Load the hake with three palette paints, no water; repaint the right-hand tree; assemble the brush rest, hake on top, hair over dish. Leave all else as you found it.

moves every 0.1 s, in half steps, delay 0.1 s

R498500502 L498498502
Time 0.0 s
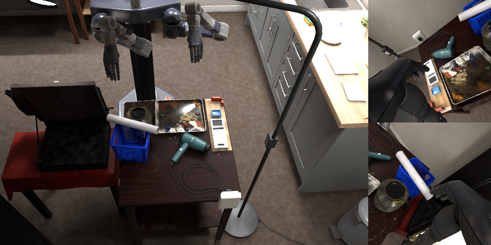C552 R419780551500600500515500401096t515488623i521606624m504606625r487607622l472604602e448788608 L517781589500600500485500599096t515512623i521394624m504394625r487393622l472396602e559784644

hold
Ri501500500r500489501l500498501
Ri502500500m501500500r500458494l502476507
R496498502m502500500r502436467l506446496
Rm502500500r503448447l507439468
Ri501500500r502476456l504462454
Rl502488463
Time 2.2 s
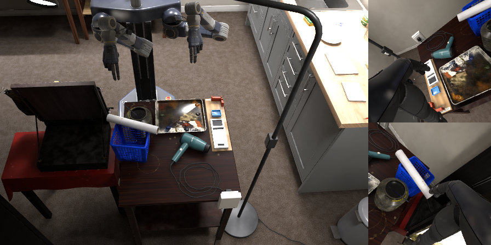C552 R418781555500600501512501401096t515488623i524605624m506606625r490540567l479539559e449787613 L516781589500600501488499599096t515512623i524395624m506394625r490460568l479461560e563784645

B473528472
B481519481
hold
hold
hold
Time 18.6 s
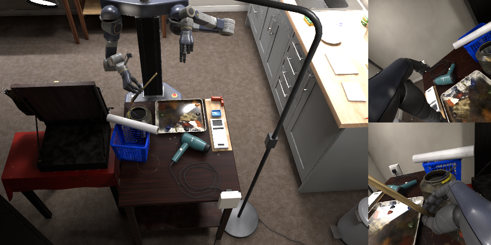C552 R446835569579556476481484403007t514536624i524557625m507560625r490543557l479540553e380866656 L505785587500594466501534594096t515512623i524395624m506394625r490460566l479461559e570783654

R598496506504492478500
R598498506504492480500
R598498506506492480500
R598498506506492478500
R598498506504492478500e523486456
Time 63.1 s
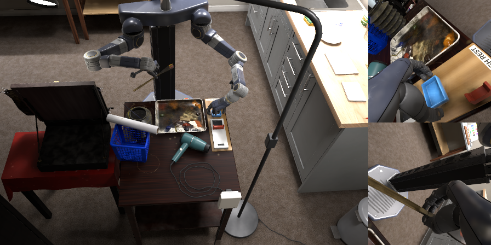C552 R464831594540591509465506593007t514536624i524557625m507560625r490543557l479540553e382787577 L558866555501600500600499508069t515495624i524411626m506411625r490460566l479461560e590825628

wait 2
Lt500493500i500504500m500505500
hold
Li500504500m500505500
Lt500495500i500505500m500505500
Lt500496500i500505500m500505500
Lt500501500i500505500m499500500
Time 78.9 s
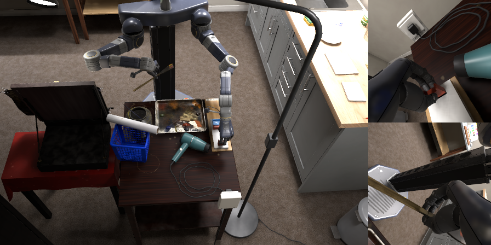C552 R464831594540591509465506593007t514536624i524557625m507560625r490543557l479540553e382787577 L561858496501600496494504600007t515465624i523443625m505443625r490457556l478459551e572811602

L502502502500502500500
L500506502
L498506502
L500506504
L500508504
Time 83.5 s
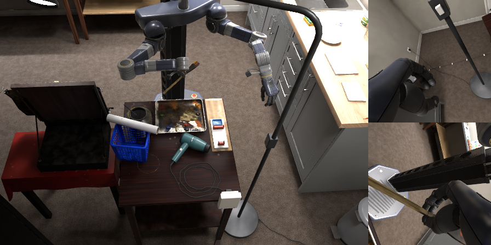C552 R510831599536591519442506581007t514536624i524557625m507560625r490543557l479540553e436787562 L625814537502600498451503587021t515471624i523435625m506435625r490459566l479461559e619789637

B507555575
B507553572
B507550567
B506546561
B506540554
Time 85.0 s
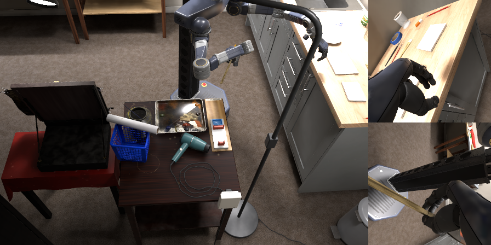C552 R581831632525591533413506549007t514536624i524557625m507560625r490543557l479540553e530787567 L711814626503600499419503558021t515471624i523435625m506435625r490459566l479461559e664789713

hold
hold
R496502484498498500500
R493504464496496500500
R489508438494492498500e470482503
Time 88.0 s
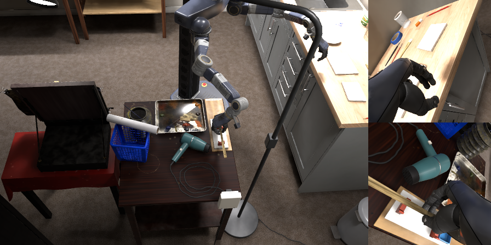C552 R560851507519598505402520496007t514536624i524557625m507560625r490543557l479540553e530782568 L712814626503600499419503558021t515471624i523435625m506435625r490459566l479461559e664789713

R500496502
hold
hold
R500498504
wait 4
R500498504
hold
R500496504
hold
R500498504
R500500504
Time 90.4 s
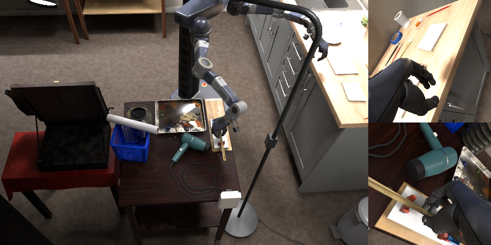C552 R561859507520598504402521497007t514536624i524557625m507560625r490543557l479540553e530787567 L712814626503600499419503558021t515471624i523435625m506435625r490459566l479461559e664789713

hold
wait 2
Rt501507498i499497499m500497499l500499501
R498498502t500499500i500499500m500499500l500500501
Rt500498500i500502500m500502500l500501500
Rt500498500i500503500m500503500l500501500
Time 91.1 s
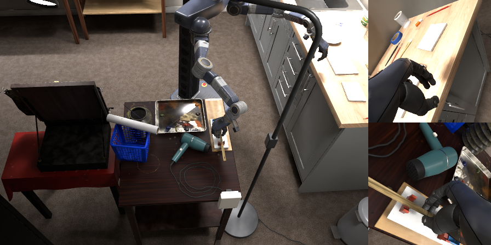C552 R561859507520598504402520497009t514535625i524557625m507560625r490543556l478539554e530787567 L712814626503600499419503558021t515471624i523435625m506435625r490459566l479461559e664789713

Rt500497500i500505500m500505500
Rt500492500i500508500m500508500r500499502l501500501
Rt501492500i500508500m500506500r500500504l501499503
Rr500498506l501499504
Rr500499503l500499504
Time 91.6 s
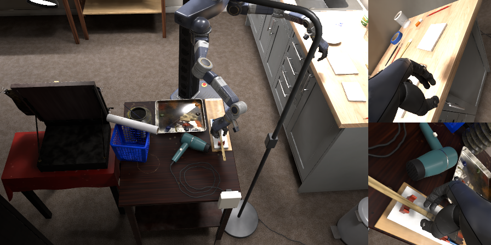C552 R561859507520598504402521497026t514527624i524567625m507568625r490542559l479539556e530787567 L712814626503600499419503558021t515471624i523435625m506435625r490459566l479461559e664789713

Rr500500502l500500502
R500490502r500500502l500500502
R500478504
R498466504r500500502
R496456504r500500502
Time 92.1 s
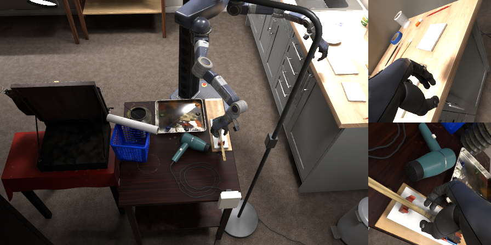C552 R561856507520598504402520497028t515525624i524568625m507568625r490541563l478539559e530786567 L712814626503600499419503558021t515471624i523435625m506435625r490459566l479461559e664789713

R486448504
R470444505r500499501
R456440507r500499501
R444436507e450486507
R448444507e452504505
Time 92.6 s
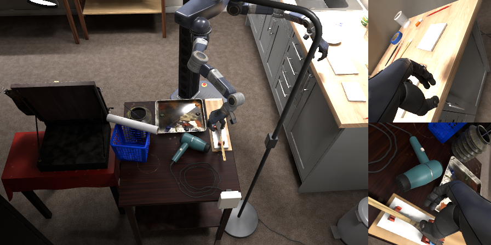C552 R553841508520598504402520496028t515525624i524568625m507568625r490541566l478539560e524777569 L712814626503600499419503558021t515471624i523435625m506435625r490459566l479461559e664789713

R462462505e470508503
R480478504e488506500
R492492504e496506500
hold
hold
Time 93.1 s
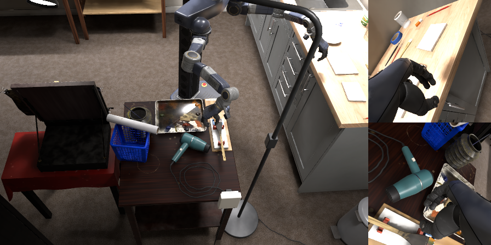C552 R546834508520598504402521496028t515525624i524568625m507569625r490540566l478539560e515778570 L712814626503600499419503558021t515471624i523435625m506435625r490459566l479461559e664789713

hold
hold
hold
hold
hold
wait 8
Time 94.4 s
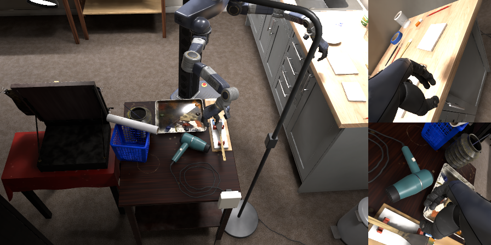C552 R546834508520598504402521497028t515525624i524568625m507569625r490540566l478539560e515778570 L712814626503600499419503558021t515471624i523435625m506435625r490459566l479461559e664789713

done
